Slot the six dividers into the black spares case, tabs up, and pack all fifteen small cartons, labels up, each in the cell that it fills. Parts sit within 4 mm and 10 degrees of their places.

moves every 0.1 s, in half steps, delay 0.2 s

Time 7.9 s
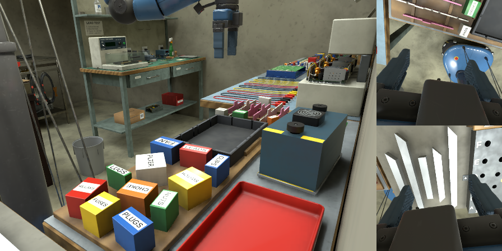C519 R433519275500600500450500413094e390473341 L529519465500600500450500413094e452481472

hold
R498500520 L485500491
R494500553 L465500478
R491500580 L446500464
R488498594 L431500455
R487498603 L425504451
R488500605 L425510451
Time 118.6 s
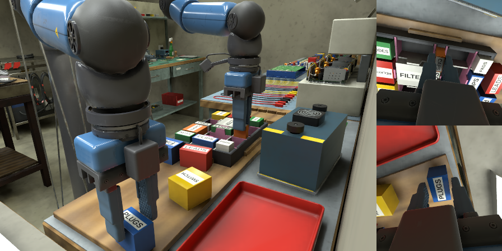C519 R481558322500600500431500427041e434483385 L530555397500600500443500417014e492479466

hold
hold
R500498500500500500488
hold
R500500500
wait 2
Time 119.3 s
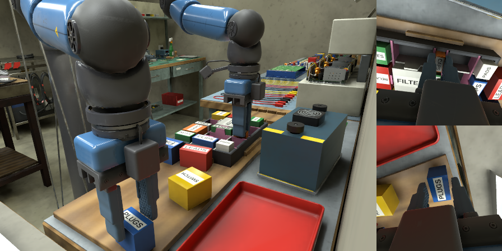C519 R481558322500600500431500427034e434483385 L530558397500600500443500418014e492479465

hold
hold
hold
L498500501500500500507
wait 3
R498482501 L502484504
R500452500 L502454506
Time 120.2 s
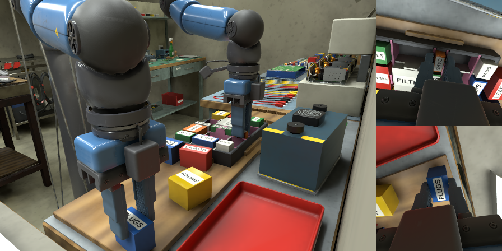C519 R481558322500600500431500427031e434483385 L530558397500600500443500418021e492479465

R507434512500492500500 L507442527500500500540
R519432535500476500500 L517454565500500500540
R534450559500460500500 L524470592500500500540
R549478575500446500500 L528480601500500500540
R555496583500438500500 L529486603502502499530
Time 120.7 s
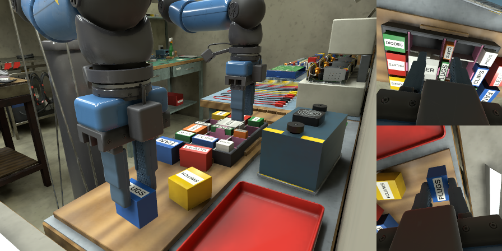C519 R484545327501600500441500419031e432485389 L532547407500600499443499418056e489484476

R556500585500438500500 L529488603
R554502586500438500500 L529488603
R553502584500438500500 L529488603
R555502583502436499500 L527486604
R556500585502436499500 L529486603
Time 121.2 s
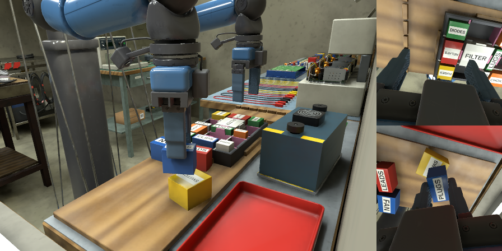C519 R497543348500600499489499401031e433486396 L540543432500600500443500418094e483487489

R556500585500438500500 L527488593
R556500585500438500500 L522492578
R554500586502438499500 L514494553
R553500584502438499500 L505496522
R548504573502444499500 L502500504
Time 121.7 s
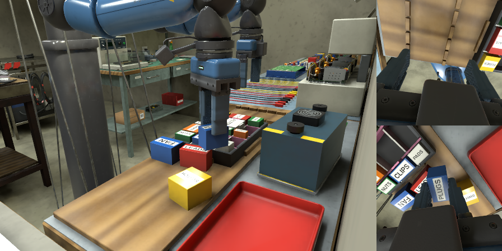C519 R514544374500600499553499415031e440485401 L547540460500600499443500418094e477488498

R538512558500456500500
R525512537500472500500
R509506516
hold
hold
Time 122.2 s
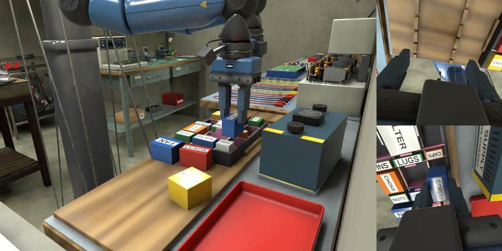C519 R525546390500600500583500444031e446483403 L547540461500600500443500418094e477488498

hold
hold
R500504500
R503510501
R501518502
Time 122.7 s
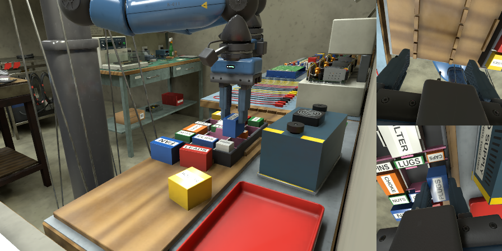C519 R524546390500600500582500443031e446483403 L547539461500600500443500418094e477488498

R500526500
R499530498
R499530498
R498530501
R498528501
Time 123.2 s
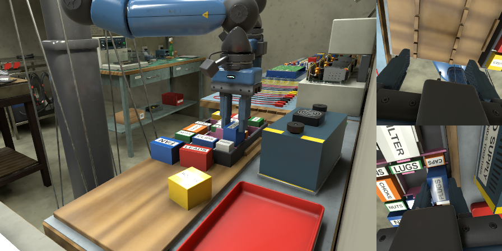C519 R525553390500600500582500443031e447482403 L547539461500600500443500418094e477488498

R500516500
hold
hold
R500500500500500500507
hold
hold
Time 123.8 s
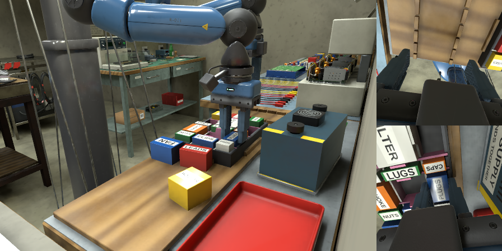C519 R525557390500600500582500443031e448482403 L547539461500600500443500418094e477488498

hold
R500494500
R497472499
R494452492500502500521
R479458466500506500500
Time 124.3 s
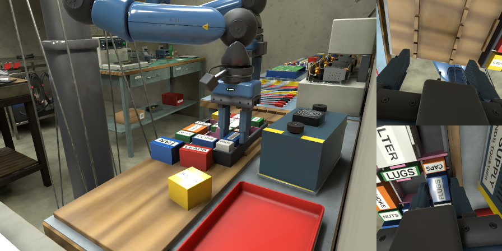C519 R525557390500600500582500443038e448482403 L547539461500600500443500418094e477488498

R461476438500510500500
R452492423500512500500
R451504416500512500500
R451508416500512500500
R450508417500512500500
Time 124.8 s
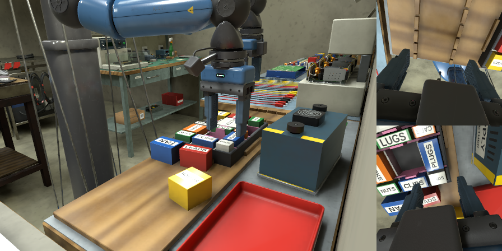C519 R516549375500600500578500437059e440485400 L547539461500600500443500418094e477488498

R452506418500512500500
R453506420498512501500
R458506433498512501500
R468504451498508501500
R482502473498504501500
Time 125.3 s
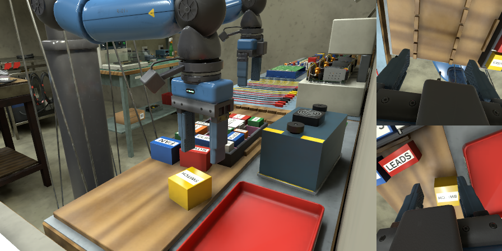C519 R503551353501600500570500428059e435485396 L547539461500600500443500418094e477488498

R494500492
hold
hold
hold
R500518500
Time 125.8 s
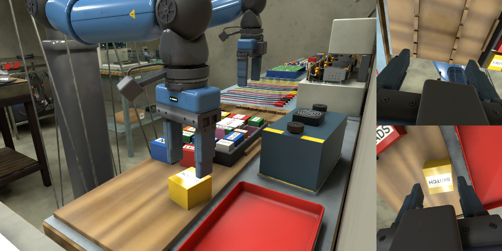C519 R500551348500600500568500426059e435485395 L547539461500600500443500418094e477488498

R500536500500502500500
R500528500
R502512499500500500488
hold
R501500502
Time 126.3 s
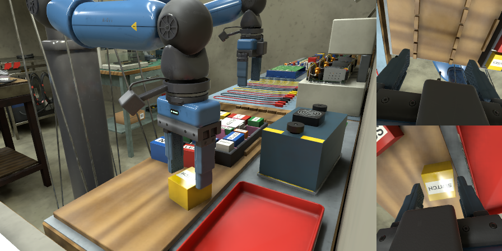C519 R499557348500600500567500426059e436485394 L547539461500600500443500418094e477488498

hold
R498494501
R500466500
R502438504500504500500
R507432525500520500500
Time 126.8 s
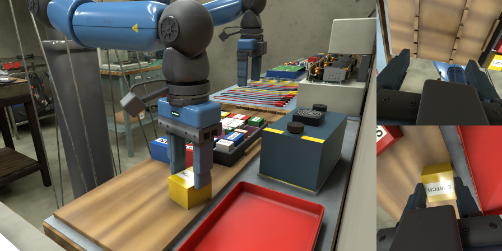C519 R500557348500600500567500426049e436485394 L547539461500600500443500418094e477488498

R512442549500538500500
R520468568500552500500
R525490579502562499500
R524500583503566501500
R524502583501566502500
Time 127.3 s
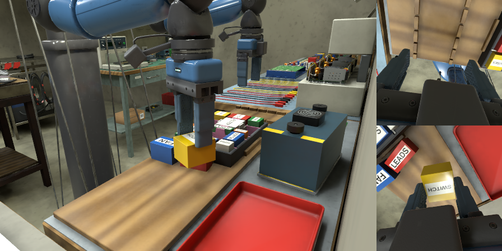C519 R503542357500600499546499411049e433486398 L547539461500600500443500418094e477488498

R526502580500566500500
R526500582501566497500
R524500583502566499500
R524502581500566500500
R520510568500556500500
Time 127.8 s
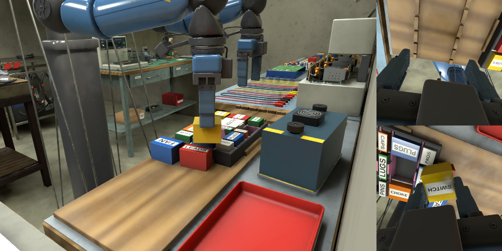C519 R510543380500600499485500401049e433486403 L547539461500600500443500418094e477488498

R516514552502542499500
R509510527502522499500
hold
R500500500
hold
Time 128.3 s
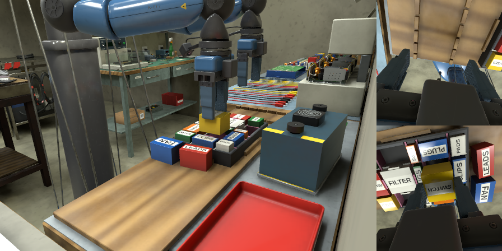C519 R515545396500600500444500417049e435486406 L548540461500600500443500418094e477488498

hold
R500502500
R501508502500502500500
R501516502
R500524500
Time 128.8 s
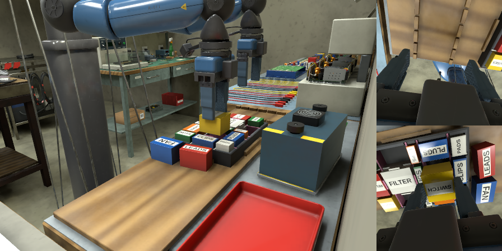C519 R515545396500600500444500417049e435486406 L547539461500600500443500418094e477488498

R500526500
R498524501
R498522501
R500522500
R500514500
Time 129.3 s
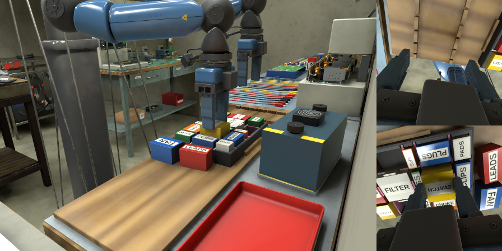C519 R515552397500600500443500418049e436486406 L547539461500600500443500418094e477488498

hold
hold
hold
R498498501500500500508
hold
R500500500
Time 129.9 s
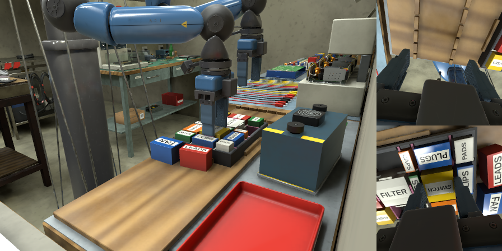C519 R515555397500600500443500418049e436486406 L547539461500600500443500418094e477488498

hold
R496488491500498500500
R488466477500494500500
R474466455500490500484
R458488427500486500500
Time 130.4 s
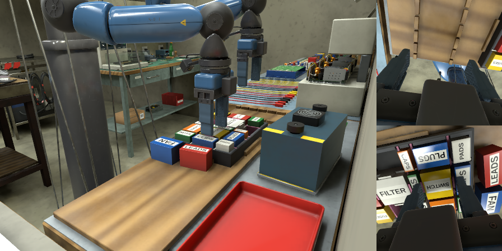C519 R514553395500600500444500417057e435486406 L547540461500600500443500418094e477488498

R452506418500484500500
R459510430500486500500
R473508453498490501500
R489504479
hold
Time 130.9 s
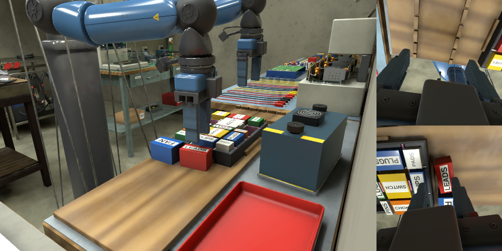C519 R503551376500600500456501410041e428487404 L547539461500600500443500418094e477488498

hold
hold
hold
hold
R500518500500502500500
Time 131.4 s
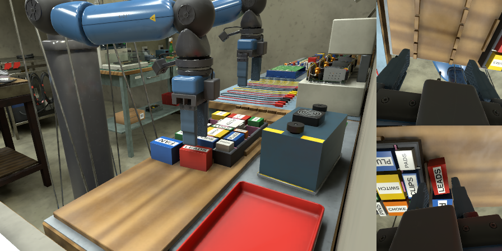C519 R503551376500600500456500410041e428487404 L547539461500600500443500418094e477488498

R500536500
R500530500
R500514500500500500488
hold
hold
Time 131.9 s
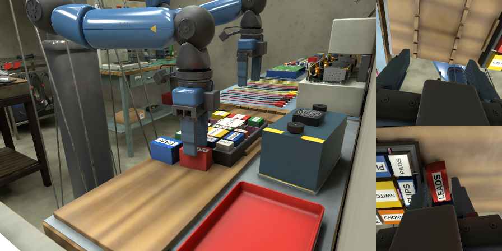C519 R503557376500600500455500411041e429487404 L547539461500600500443500418094e477488498

hold
hold
hold
R500494500
R500470500
R501444502500498500500
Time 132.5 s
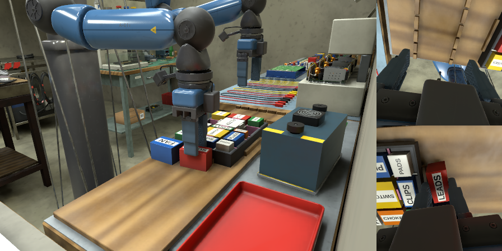C519 R503557376500600500455500411031e429487404 L547539461500600500443500418094e477488498

R512432512500486500500
R525436524500470500500
R538462534500454500500
R546488541500444500500
R549500544500440500500
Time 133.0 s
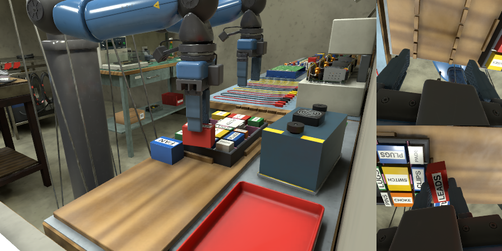C519 R505544379500600500466500406031e430487404 L547539461500600500443500418094e477488498

R549502544502440499500
R549502544502440499500
R549500544500440500500
R547500545500440500500
R548500547500440500500
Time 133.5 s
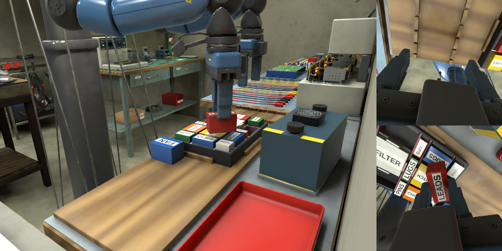C519 R519543390500600500521500402031e440485404 L548539461500600500443500418094e477488498

R549500544500440500500
R548500542500442500500
R539508536502450499500
R529514527502462499500
R515508515500480500500
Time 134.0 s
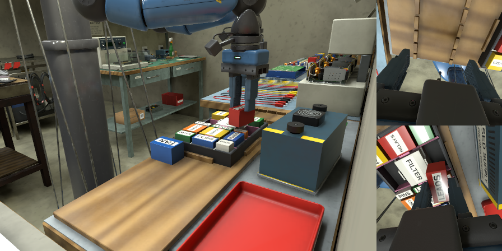C519 R532543403500600500571500430031e453480407 L547539461500600500443500418094e477488498

hold
hold
R497500499
hold
hold
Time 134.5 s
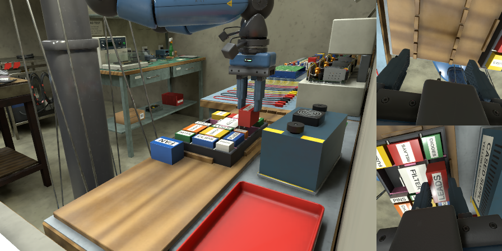C519 R536545407500600500583500444031e457478408 L547539461500600500443500418094e477488498

R500504500
R500510500
R500518500
R500524500
R497526499
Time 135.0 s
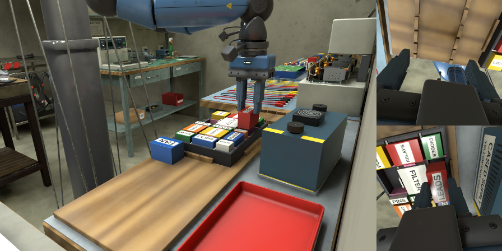C519 R536547407500600500582500443031e457478408 L547539461500600500443500418094e477488498

R498524501
R500522500
R500520500
R500512500
hold
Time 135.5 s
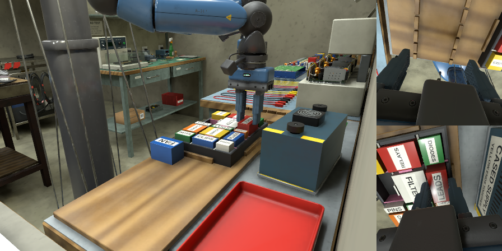C519 R536554406500600500582500443031e458478408 L547539461500600500443500418094e477488498

hold
R500500500500500500508
hold
hold
hold
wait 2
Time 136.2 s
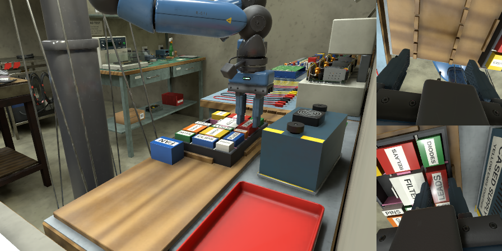C519 R536555406500600500582500443035e459477408 L547539461500600500443500418094e477488498

R497494499
R487476495
R471460488500500500532
R445472478
R421490466
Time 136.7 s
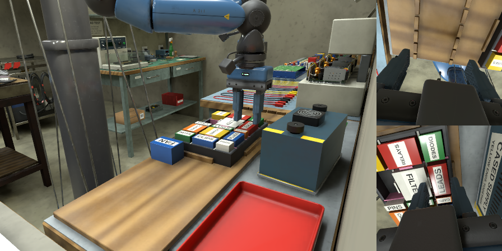C519 R533550405500600500582500443052e454480407 L548540461500600500443500418094e477488498

R407502461500502500500
R407506461
R407508461
R407508461
R410508462
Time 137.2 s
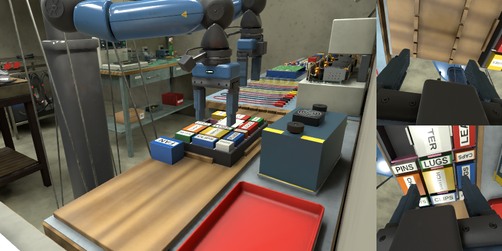C519 R510550395500600500582500443071e430487406 L547539461500600500443500418094e477488498

R413508463
R426506469
R441504475500502500500
R469502487
hold
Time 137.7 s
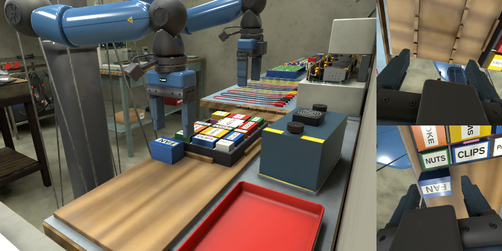C519 R488551386501600500582500442071e412488410 L547539461500600500443500418094e477488498

R500500500
hold
R500502500
R500518500
R500534500
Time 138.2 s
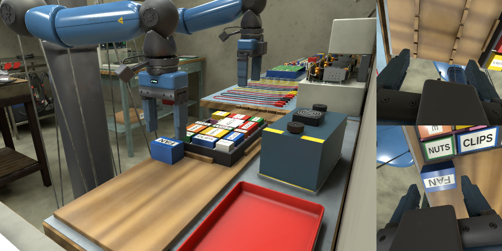C519 R487552386500600500582500442071e411488410 L548540461500600500443500418094e477488498

R500528500
R500514500500500500488
hold
hold
hold
